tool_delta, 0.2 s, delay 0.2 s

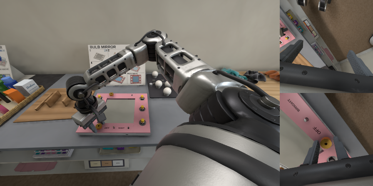R -185 377 228, 0 100 0, -44 0 -90, 35. L -321 29 -62, 0 100 0, -68 0 -74, 110. Base. Head -48 39. Camera 425, 0 63 77, 100 0 0

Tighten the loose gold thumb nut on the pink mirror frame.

R500500501500500425465 L500500500 B500500500
